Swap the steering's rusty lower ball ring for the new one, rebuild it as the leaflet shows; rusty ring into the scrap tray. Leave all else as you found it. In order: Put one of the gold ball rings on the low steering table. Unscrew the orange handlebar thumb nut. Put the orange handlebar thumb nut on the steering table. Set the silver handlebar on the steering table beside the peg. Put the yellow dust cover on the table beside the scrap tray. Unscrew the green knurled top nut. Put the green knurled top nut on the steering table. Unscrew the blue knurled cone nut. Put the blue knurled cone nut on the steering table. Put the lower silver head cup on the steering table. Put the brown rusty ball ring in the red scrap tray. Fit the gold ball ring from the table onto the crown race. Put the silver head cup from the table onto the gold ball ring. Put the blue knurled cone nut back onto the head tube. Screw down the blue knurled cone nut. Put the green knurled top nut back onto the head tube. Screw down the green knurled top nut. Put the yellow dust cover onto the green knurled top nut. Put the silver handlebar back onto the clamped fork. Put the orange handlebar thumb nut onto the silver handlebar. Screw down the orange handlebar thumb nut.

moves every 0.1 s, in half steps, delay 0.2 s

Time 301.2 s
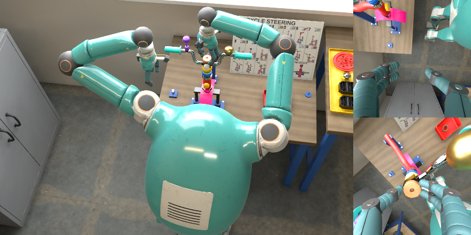C558 R510832526500600500570500428030t500475645i512521646m488521646e577785495 L455822498503600503483503401053t500536646i512466646m488466646e383787490

R501498498500616500500t500513496i500493498m500492498e500476490
R501498498500616500500t500514495i500492497
R500500500500616500500t500515495i500491497m500491497e495474489
R500498500500616500500i500490497m500490497
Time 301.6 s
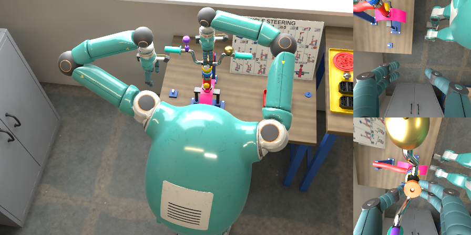C558 R510832526500600500494500400027t500476645i512521645m488521646e577782494 L455822498503600502483503401053t500536646i512466646m488466646e383787490

R500498500500616500500t500516494i500489497m500488496e495476489
R500498500500616500500
R500498500500616500500e495472487
R500498500500616500500
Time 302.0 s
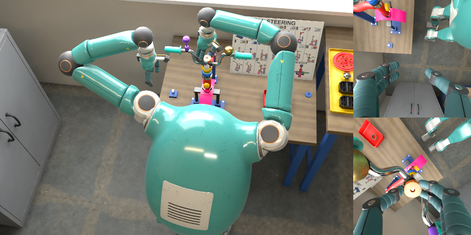C558 R510832526500600500419500441027t500477645i512521646m488521646e576776492 L455822498503600503483503401053t500536646i512466646m488466646e383787491

R500498500502616501500e491470484
R499498502502616501500
R499498502500616500500t500514495i500490497m500490497e489474485
R500498503500616500500t500505498i500496499m500496499e485470482
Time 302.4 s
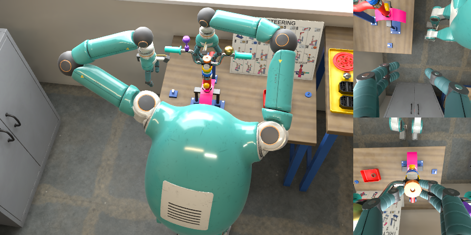C558 R510832526500600500403500525026t500477645i512521646m488520646e575770489 L455822498503600502483503401053t500536646i512466646m488466646e383787490

R500498503500610500500t500499500i500501500m500501500
R500498503500572500500t500498500i500502500m500502500
R502500501500520500500t500498500i500503500m500503500
R500500500500460500500e512522514
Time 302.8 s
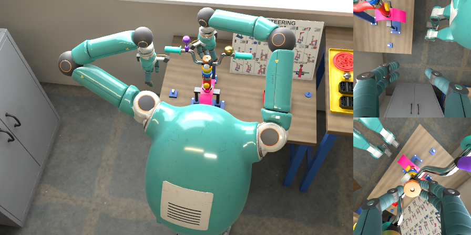C558 R510832526500600500452500588030t500475645i512521646m488521646e572765486 L455822498503600503483503401053t500536646i512466646m488466646e383787491

R500500500500410500500i500502500
R500502500500388500500i500502500m500502500
R500502500500386500500i500502500m500502500e510526514
R500500500500386500500t500499500m500502500
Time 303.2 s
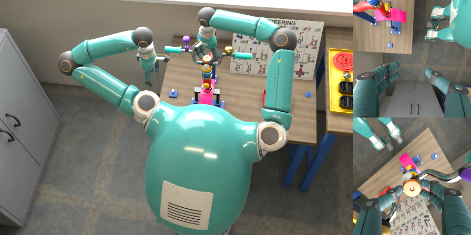C558 R510832526500600500421500562034t500473645i512524646m488524646e574769488 L455822498503600503483503401053t500536646i512466646m488466646e383787490

R500500500500384500500i500502501m500502501e506524512
R500502500500384500500
R500500500501384498500
R500500500501384498500e500520510
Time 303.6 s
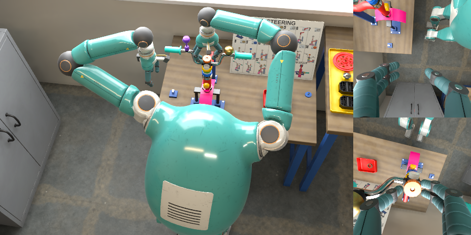C558 R510832526500600500402500479037t500473645i512526646m488526646e576775491 L455822498503600502483503401053t500536646i512466646m488466646e383787490

R500500500500384500500e500506503
R500500500500386500500
R500500500500386500500e501520508
R498502499500384500500
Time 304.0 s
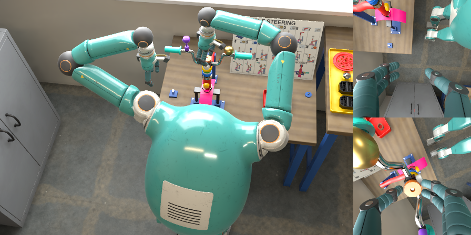C558 R510832526500600500454500411037t500472645i512527647m488527647e577779493 L455822498503600503483503401053t500536646i512466646m488466646e383787490

R500500500501384498500t500502501i500496500m500496500e500518507
R500500500501384498500t500504501i500495500m500494500
R500500500500390500500t500504500i500494500
R501502498500430500500t500501500i500499500m500499500e499508504
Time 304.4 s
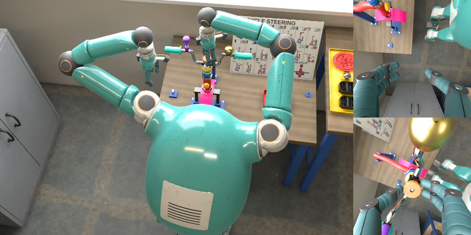C558 R510832527500600500539500408035t500473646i512525647m488525647e577783495 L455822498503600503483503401053t500536646i512466646m488466646e383787491

R500500500500474500500t500506498i500497499m500496499
Rt500513496i500492497m500491497
Rt500516494i500490496m500489496
R500500500500506500500t500514495i500491497
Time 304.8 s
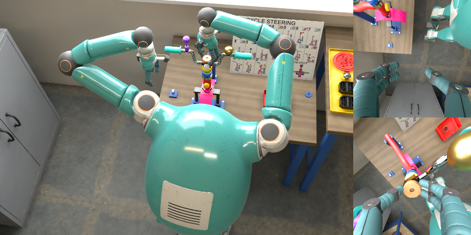C558 R510832526500600500574500433029t500476645i512521646m488522647e577786495 L455822498503600503483503401053t500536646i512466646m488466646e383787490

R501500498500544500500t500515495i500490497m500488496
R501498498500590500500
R500498500500612500500e499478492
R500498500500614500500
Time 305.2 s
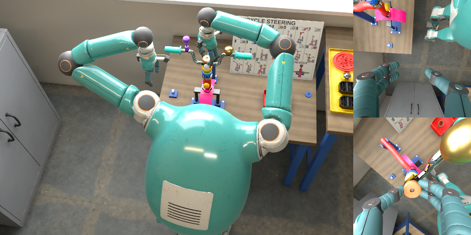C558 R510832526500600500556500417026t500477645i512520646m488521646e577786495 L455822498503600502483503401053t500536646i512466646m488466646e383787490

R500498500500616500500e497476490
R500498500500616500500t500514495
R500498500500616500500e498476489
R500498500500616500500
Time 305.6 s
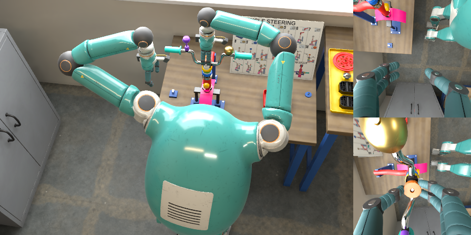C558 R510832526500600500472500404026t500478645i512520646m488521646e577781494 L455822498503600502483503401053t500536646i512466646m488466646e383787490

R499498502500616500500e496474488
R499500502502616501500
R499498502502616501500t500515495i500489497m500487496e495472487
R500498503500614500500t500517494i500488496m500486495
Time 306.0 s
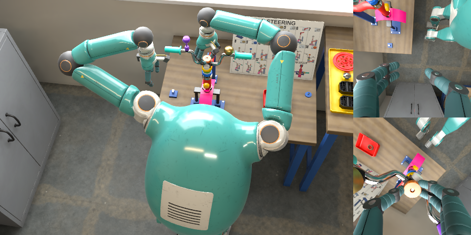C558 R510832526500600500408500460026t500478645i512520646m488521646e576776491 L455822498503600503483503401053t500536646i512466646m488466646e383787491

R500498503500616500500t500519493i500486496m500484495e490472486
R500498503500616500500t500516494i500488496m500487495
R500498503500616500500t500506498i500496499m500495499e488470482
R502498504500612500500t500499500i500501500m500501500
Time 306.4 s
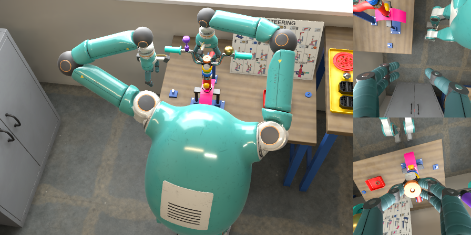C558 R510832526500600500411500545026t500478645i512520646m488521646e575770489 L455822498503600503483503401053t500536646i512466646m488466646e383787490

R503498502500572500500t500498500i500502500m500502500
R503500502500522500500t500497500i500503500m500503500
R502502501500460500500i500503500m500504500e505506503
R500502500500410500500
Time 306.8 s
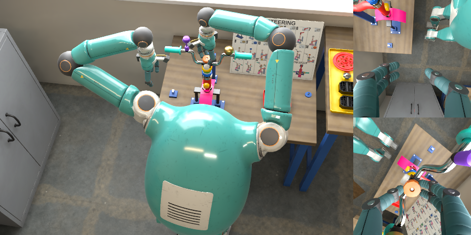C558 R510832526500600500455500590031t500475645i512522646m488522646e572765486 L455822498503600503483503401053t500536646i512466646m488466646e383787490

R498500499500388500500e512526514
R500500500500386500500t500499500i500502500
R500500500500386500500m500501500e510526514
R500500500500384500500
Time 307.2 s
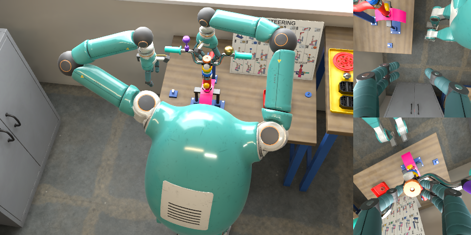C558 R510832526500600500410500543035t500473645i512525646m488526646e574769488 L455822498503600502483503401053t500536646i512466646m488466646e383787490

R500500500501384498500i500501500e506524512
R500502500501384498500
R500500500500384500500e505524511
R500500500500384500500
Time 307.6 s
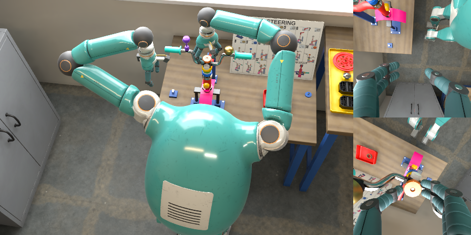C558 R510832526500600500409500458037t500473645i512526646m488526647e576775491 L455822498503600502483503401053t500536646i512466646m488466646e383787490

R500500500500386500500e504520508
R500500500500384500500
R498500499500384500500
R500502500501386498500t500503500i500497500m500497500e500518507
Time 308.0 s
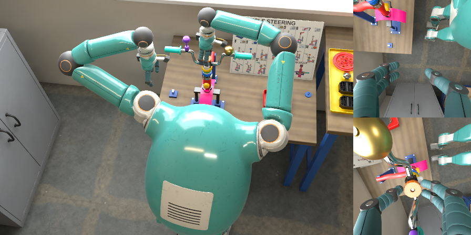C558 R510832526500600500474500403037t500473645i512526646m488527647e577780493 L455822498503600503483503401053t500536646i512466646m488466646e383787490

R500502500501386498500t500505500i500496500m500495500
R500500500500390500500i500496500
R500500500500428500500t500501500i500496500m500496500e500508503
R500500500500478500500t500505498m500497499
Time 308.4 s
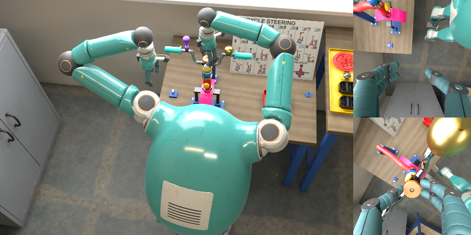C558 R510832526500600500558500418031t500475645i512524646m488523647e577785495 L455822498503600503483503401053t500536646i512466646m488466646e383787490

R500500497500534500500t500513495i500492497m500492497
R501500498500578500500t500521492i500487495m500486495
R500498500500596500500m500485495e500482493
R500498500500602500500t500521492i500488496m500484495
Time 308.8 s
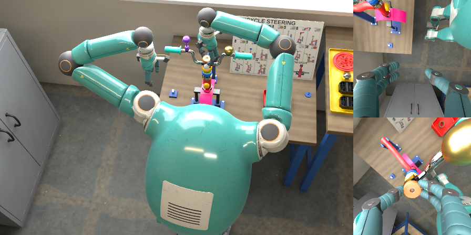C558 R510832526500600500559500419026t500477645i512519645m488522646e577786495 L455822498503600502483503401053t500536646i512466646m488466646e383787490

R500498497500602500500e501480491
R498498499500600500500
R498498499500600500500e497478490
R498498499500600500500
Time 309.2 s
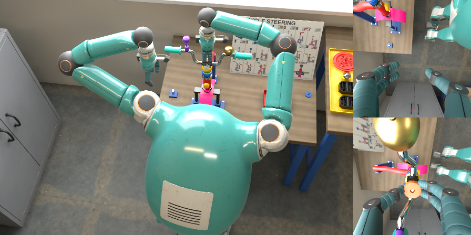C558 R510832526500600500486500401025t500478645i512519645m488522646e577782494 L455822498503600503483503401053t500536646i512466646m488466646e383787490

R498498499500600500500e497478490
R499498502502602501500
R499498502502602501500e495476489
R499498502500598500500
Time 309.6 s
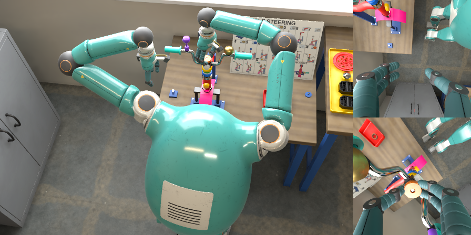C558 R510832526500600500422500438025t500479645i512519645m488522646e577778492 L455822498503600503483503401053t500536646i512466646m488466646e383787491

R498498503500584500500
R499498504502570501500e494480491
R500498503502562501500
R499498504500560500500
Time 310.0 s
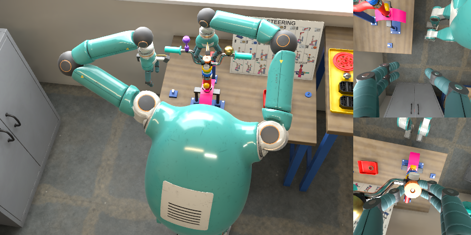C558 R510832526500600500400500501025t500478645i512519645m488522646e576774490 L455822498503600503483503401053t500536646i512466646m488466646e383787490

R499498504500560500500
R499498504502558501500e495482489
R502498504500538500500
R502498504500514500500
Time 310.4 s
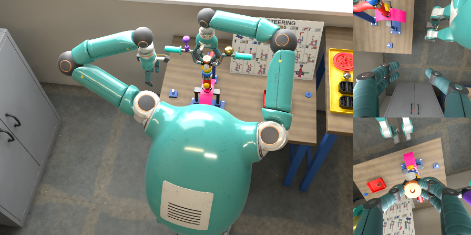C558 R510832526500600500410500544025t500478645i512519645m488522646e575771489 L455822498503600503483503401053t500536646i512466646m488466646e383787490

Rt500519493m500483494
hold
hold
R502498504501502498500t500515494i500491497m500486495
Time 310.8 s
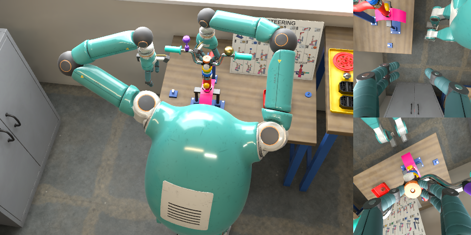C558 R510832526500600500416500554025t500478645i512519645m488522646e574769488 L455822498503600503483503401053t500536646i512466646m488466646e383787490

R502498504500504500500t500506498i500497499m500495499
R502498504500502500500t500499500i500501500m500501500
Rt500498500i500502500m500502500
Rt500497500i500503500m500503500
R500496503t500497500i500504500m500504500
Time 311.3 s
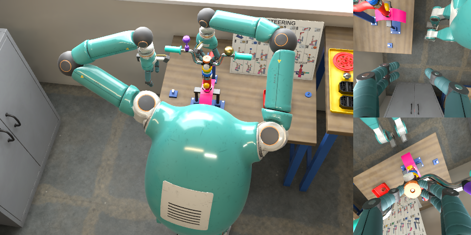C558 R510832526500600500416500555027t500477645i512520646m488523647e574769488 L455822498503600503483503401053t500536646i512466646m488466646e383787490

R502476501t500494500i500508500m500505500
R501456498500498500500i500508500m500504500
R501452491i500505501
R501456481
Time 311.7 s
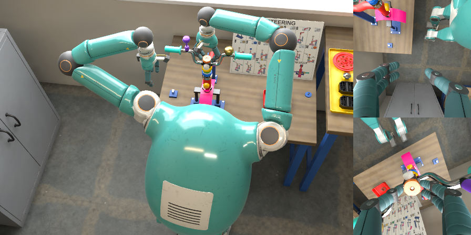C558 R510830526500600500416500555036t500473645i512525646m488527647e574768488 L455822498503600502483503401053t500536646i512466646m488466646e383787491

R503470461m500501500
R505482437e530488485
R510486416e543490481
R515490405t500495500i500504500m500504500e548498484
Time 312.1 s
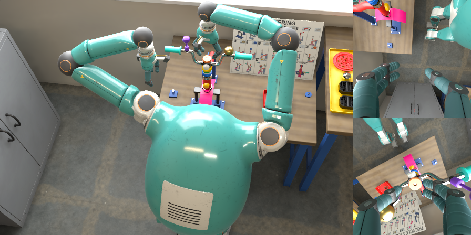C558 R510821522500600500416500554044t500469645i512530647m488530647e576764484 L455822498503600502483503401053t500536646i512466646m488466646e383787490

R528492407t500494500i500505500m500506500e554498479
R544496419i500505500m500505500
R564500430
R580504441
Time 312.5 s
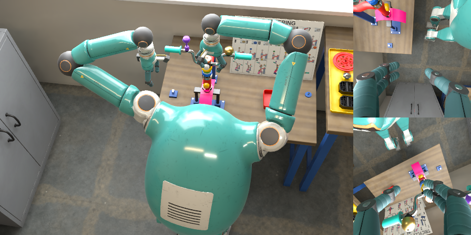C558 R514818502500600501416500554050t500466645i512533647m488533647e586763480 L455822498503600503483503401053t500536646i512466646m488466646e383787490

R587506449e587510446
R588508454e583512441
R572506463
R551504472
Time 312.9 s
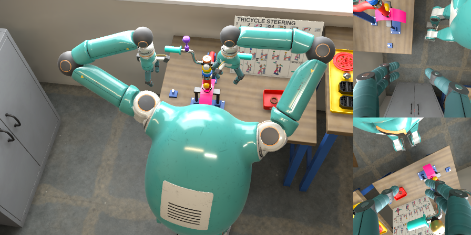C558 R531819489500600501416499554055t500464645i512535647m488535647e604764470 L455822498503600502483503401053t500536646i512466646m488466646e383787490

R526504487
R510502497
hold
hold
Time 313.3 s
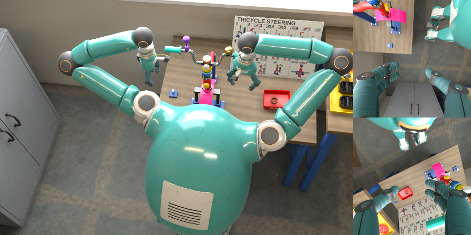C558 R543820482500600500416500554055t500464645i512535647m488535647e615766461 L455822498503600503483503401053t500536646i512466646m488466646e383787490

hold
hold
hold
hold
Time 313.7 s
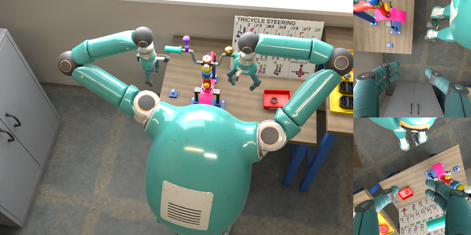C558 R543820482500600500416500554055t500464645i512535647m488535647e615767461 L455822498503600503483503401053t500536646i512466646m488466646e383787490

hold
hold
hold
hold
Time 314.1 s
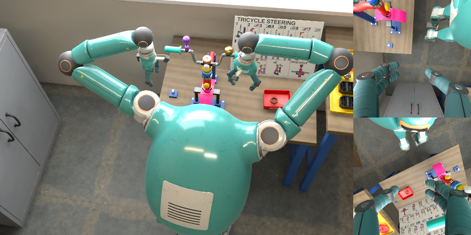C558 R543820482500600500416500554055t500464645i512535647m488535647e615767461 L455822498503600503483503401053t500536646i512466646m488466646e383787490

done
